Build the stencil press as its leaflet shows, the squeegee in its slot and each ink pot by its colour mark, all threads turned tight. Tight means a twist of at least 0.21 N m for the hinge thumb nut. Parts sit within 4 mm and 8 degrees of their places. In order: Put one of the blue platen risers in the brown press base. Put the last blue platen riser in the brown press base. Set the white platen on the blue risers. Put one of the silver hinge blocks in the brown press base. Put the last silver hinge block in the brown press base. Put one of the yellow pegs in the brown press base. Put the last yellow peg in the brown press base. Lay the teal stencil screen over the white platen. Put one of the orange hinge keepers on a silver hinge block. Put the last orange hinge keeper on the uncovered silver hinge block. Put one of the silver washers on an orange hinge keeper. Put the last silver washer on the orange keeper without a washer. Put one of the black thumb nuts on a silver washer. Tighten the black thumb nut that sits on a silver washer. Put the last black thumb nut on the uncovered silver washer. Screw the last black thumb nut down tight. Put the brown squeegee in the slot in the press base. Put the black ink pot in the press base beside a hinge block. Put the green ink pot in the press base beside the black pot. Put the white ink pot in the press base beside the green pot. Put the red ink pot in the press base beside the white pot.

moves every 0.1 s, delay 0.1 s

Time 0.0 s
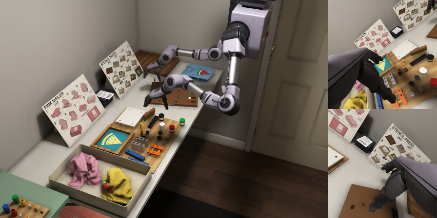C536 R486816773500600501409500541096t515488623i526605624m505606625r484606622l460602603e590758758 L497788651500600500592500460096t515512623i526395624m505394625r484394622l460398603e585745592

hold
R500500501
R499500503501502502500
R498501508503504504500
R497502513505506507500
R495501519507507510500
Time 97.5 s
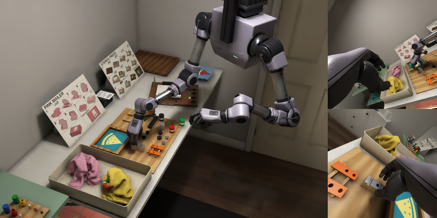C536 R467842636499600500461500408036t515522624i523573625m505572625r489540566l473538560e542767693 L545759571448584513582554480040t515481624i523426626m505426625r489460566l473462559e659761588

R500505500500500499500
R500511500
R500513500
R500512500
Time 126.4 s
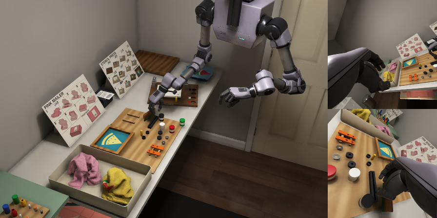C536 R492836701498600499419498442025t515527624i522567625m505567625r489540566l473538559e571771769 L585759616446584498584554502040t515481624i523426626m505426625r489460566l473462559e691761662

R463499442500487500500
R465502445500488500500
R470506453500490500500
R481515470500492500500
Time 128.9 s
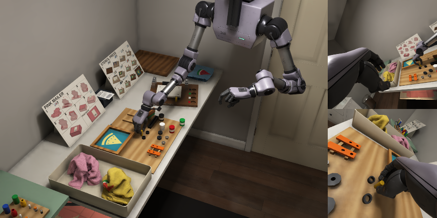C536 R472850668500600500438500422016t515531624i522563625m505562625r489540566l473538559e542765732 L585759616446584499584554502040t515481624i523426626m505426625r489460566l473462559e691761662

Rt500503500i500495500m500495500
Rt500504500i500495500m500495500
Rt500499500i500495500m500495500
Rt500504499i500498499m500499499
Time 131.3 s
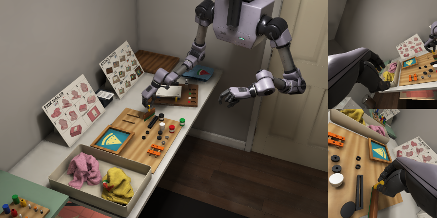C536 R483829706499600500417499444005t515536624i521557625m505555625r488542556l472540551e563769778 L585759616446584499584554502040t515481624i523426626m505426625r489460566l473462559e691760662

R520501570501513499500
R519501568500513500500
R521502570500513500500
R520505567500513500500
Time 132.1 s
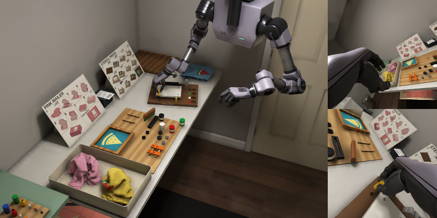C536 R498836762500600500402500479005t515536624i521557625m505555625r488542556l472540551e570746818 L585759616446584499584554502040t515481624i523426626m505426625r489460566l473462559e691760662

R500518501500502500500
hold
hold
hold
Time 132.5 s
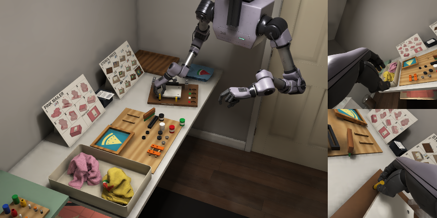C536 R499845764500600500401500484005t515536624i521557625m505555625r488542556l472540551e572750814 L585759616446584499584554502040t515481624i523426626m505426625r489460566l473462559e691761662

R500500500
R500501501499500502500
R500503501498500504500
R501505501
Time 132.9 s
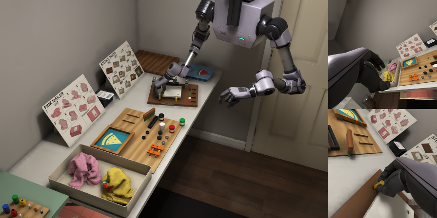C536 R499845764498600499401498484005t515536624i521557625m505555625r488542556l472540551e572750814 L585759616446584499584554502040t515481624i523426626m505426625r489460566l473462559e691761662

R501506500
R500506499
R500506499
R500506500
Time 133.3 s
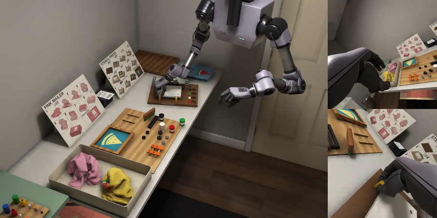C536 R499847764496600498401496484005t515536624i521557625m505555625r488542556l472540551e573751813 L585759616446584499584554502040t515481624i523426626m505426625r489460566l473462559e691761662

R500506501
R500505500
hold
Rt501514495r500501499l500501500
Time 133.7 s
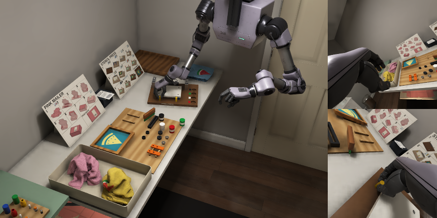C536 R499849764496600498401496484005t515536624i521557625m505555625r488542556l472540551e573752811 L585759616446584499584554502040t515481624i523426626m505426625r489460566l473462559e691761662

hold
hold
Rt500510497i500494498m500496498
Rt500502500i500499500m500499500
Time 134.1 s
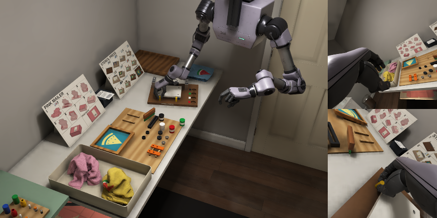C536 R499849764496600498401496484005t515535624i521556625m505555625r488543556l472540551e573752811 L585759616446584499584554502040t515481624i523426626m505426625r489460566l473462559e691761662

Rt500499500i500501500m500501500
hold
Ri500501500m500501500
Rt500499500i500501500m500501500
Rt500496500i500504500m500504500
Rt500493500i501508500m500509500r500498504l500498503
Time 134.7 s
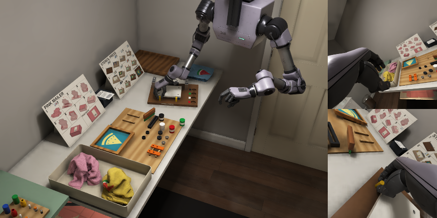C536 R499849764496600498401496484010t515533624i521559626m505557625r488543556l472540551e573752811 L585759616446584499584554502040t515481624i523426626m505426625r489460566l473462559e691761662

Rt500495500i501506500r500499505l500499504
Rt500498500m500504500r500500506l500499504
Rt500501500r500499506l500499505
hold
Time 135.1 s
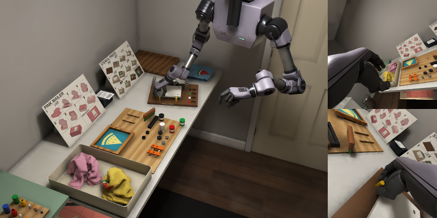C536 R499849764496600498401496484023t515528624i522565626m505565625r488542561l473539555e573752811 L585759616446584499584554502040t515481624i523426626m505426625r489460566l473462559e691761662

Rr500498503l500499503
Rr500499502
Rl500500501
R500497500l500500501
R500485500
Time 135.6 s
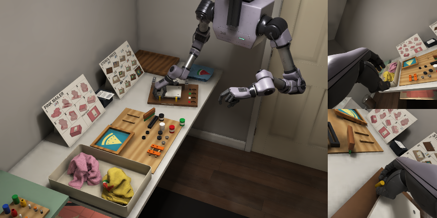C536 R499849764496600498401496484021t515529624i522565626m505565625r489540566l473538559e573752811 L585759616446584499584554502040t515481624i523426626m505426625r489460566l473462559e691761662

R500472501
R500461501
R500458500t500497500i500502500m500503500
R500463500t500496500i500504500m500504500
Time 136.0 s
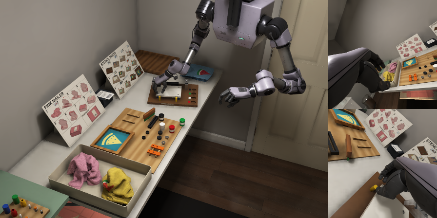C536 R499837764496600498401496484021t515529624i522565626m505565625r489540566l473538560e572746817 L585759616446584499584554502040t515481624i523426626m505426625r489460566l473462559e691760662

R500473500
R500486500
hold
hold
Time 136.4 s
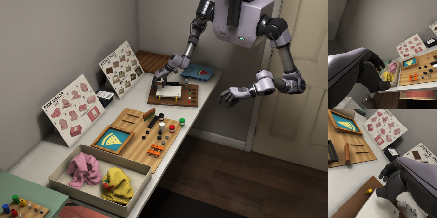C536 R499827764496600498401496484029t515525624i522569626m505569625r489540566l473538560e568738824 L585759616446584499584554502040t515481624i523426626m505426625r489460566l473462559e691760662

hold
B501501500
B505504500
B513509500
B522516500
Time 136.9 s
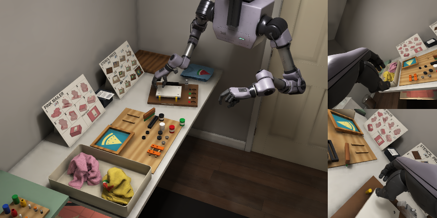C536 R499827764496600498401496484029t515525624i522569626m505569625r489540566l473538560e568738824 L585760615446584499584554502040t515481624i523426626m505426625r489460566l473462559e691761661

B530522500
B538528500
B544532500
B549535500
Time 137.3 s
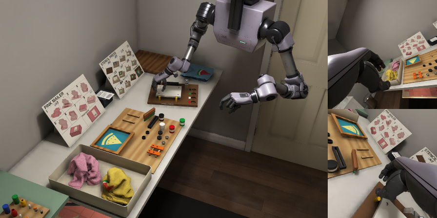C536 R499827750496600498401496484029t515525624i522569626m505569625r489540566l473538560e567738809 L585760601446584499584554502040t515481624i523426626m505426625r489460566l473462559e690761647

B553538500
B557542500
B557542501
B558542501
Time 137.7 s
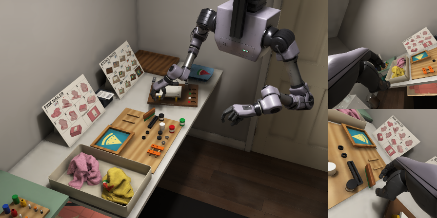C536 R497827726496600498401496484029t515525624i522569626m505569625r489540566l473538560e566738783 L583759578446584498584554502040t515481624i523426626m505426625r489460566l473462559e689761620

B556541500
B555540500
B551538500
B546534500
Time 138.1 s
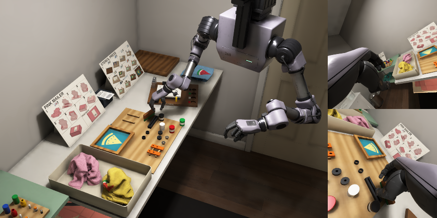C536 R496828694496600498401496484029t515525624i522569626m505569625r489540566l473538560e565738754 L582759545446584498584554502040t515481624i523426626m505426625r489460566l473462559e688761591

B539529500
B533524500
B525518500
B517512500
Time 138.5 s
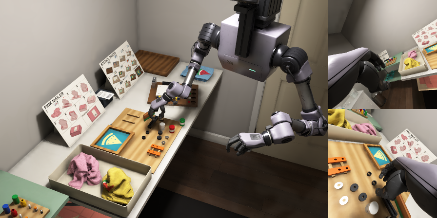C536 R495828672496600498401496484029t515525624i522569626m505569625r489540566l473538560e564738732 L582759523446584498584554502040t515481624i523426626m505426625r489460566l473462559e687760570

B509506500
hold
hold
hold
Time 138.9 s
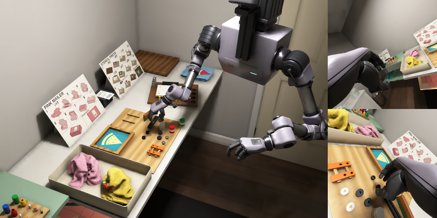C536 R495828666496600498401496484029t515525624i522569626m505569625r489540566l473538560e564738727 L581759518446584499584554502040t515481624i523426626m505426625r489460566l473462559e687760564

hold
R490503495500503500500
R478506489500507499500
R465508482500511499500
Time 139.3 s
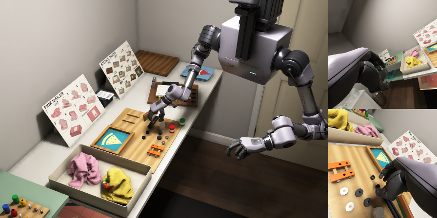C536 R495828667496600498401496484029t515525624i522569626m505569625r489540566l473538560e563739726 L581759518446584499584554502040t515481624i523426626m505426625r489460566l473462559e687761564

R456511478501514499500
R448513475501516499500
R445514473501517499500
R443514473501518499500
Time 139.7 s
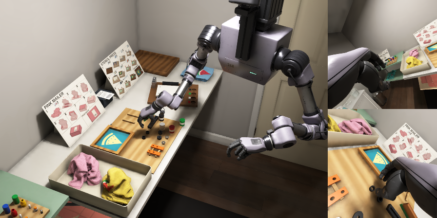C536 R480832659498600499400498501029t515525624i522569626m505569625r489540566l473538560e556753711 L581759518446584498584554502040t515481624i523426626m505426625r489460566l473462559e687761564

R445514472500518499500
R449516474500517500500
R458519479501515500500
R474522487501511500500
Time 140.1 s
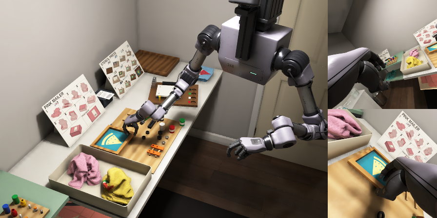C536 R455839647500600499404500528029t515525624i522569626m505569625r489540566l473538560e542765686 L581759518446584498584554502040t515481624i523426626m505426625r489460566l473462559e687761564

R489522495500507500500
R498515500
R500506500
hold
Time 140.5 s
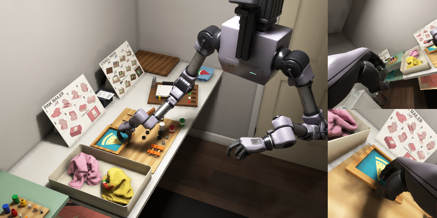C536 R448847643500600499408501539029t515525624i522569626m505569625r489540566l473538560e536767672 L581759518446584498584554502040t515481624i523426626m505426625r489460566l473462559e687761564

hold
hold
hold
R500505501501501500500
R500510501
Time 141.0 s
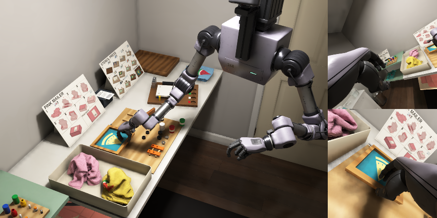C536 R448847643500600500408500539029t515525624i522569626m505569625r489540566l473538560e536767672 L581759518446584499584554502040t515481624i523426626m505426625r489460566l473462559e687761564

R500512500
R500511500
R500509500
R500507500
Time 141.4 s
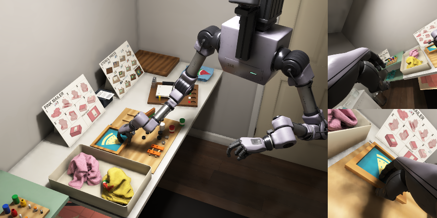C536 R448852644500600500408500540029t515525624i522569626m505569625r489540566l473538560e535767669 L581759518446584498584554502040t515481624i523426626m505426625r489460566l473462559e687761564

R500504500
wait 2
Rt500501501i500497500m500498500
Rt500504500i499494500m500495500
Rt500505500m500495500
